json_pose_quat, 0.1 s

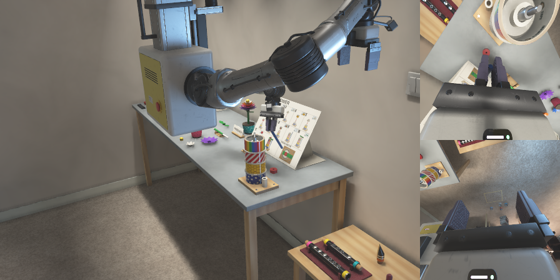R 387 -473 607, 0 0 -100, 0 -100 0, 94. L 434 51 237, -24 -19 -95, -60 80 0, 11. Base. Camera -429 -1286 834, 36 85 -37, 91 -41 -7
{"right": {"position": [0.387, -0.473, 0.607], "rotation": [0.001, 1.000, 0.001, 0.000], "gripper": 0.094}, "left": {"position": [0.434, 0.051, 0.237], "rotation": [0.147, 0.314, -0.937, 0.051], "gripper": 0.011}, "base": [0.000, 0.000, 0.000]}

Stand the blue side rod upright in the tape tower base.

{"left": {"position": [0.424, 0.036, 0.252], "rotation": [0.201, 0.249, -0.946, 0.053], "gripper": 0.006}}
